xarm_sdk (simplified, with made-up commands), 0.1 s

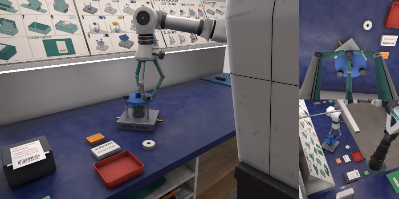R 565 -181 141, 0 0 -100, 42 91 0, 35, tips 0 -24 200, 20 12 200, -21 12 200. Base. Camera -56 272 408, 75 -56 -35, -60 -80 -2
arm.set_servo_cartesian([565.5, -180.5, 141.1, 180.0, 0.3, 155.1])
arm.set_gripper_position(168)
arm.move_thumb(0.0, -23.9, 199.6)
arm.move_index(20.2, 12.1, 199.8)
arm.move_middle(-20.6, 11.7, 199.6)
base.move(0.0, 0.0, 0.0)

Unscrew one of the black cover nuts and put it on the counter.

arm.set_servo_cartesian([565.0, -180.7, 141.5, 180.0, 0.2, 154.5])
arm.set_gripper_position(167)
arm.move_thumb(0.0, -23.9, 199.5)
arm.move_index(19.8, 11.5, 199.2)
arm.move_middle(-21.4, 12.0, 199.9)
base.move(0.0, 0.1, 0.0)
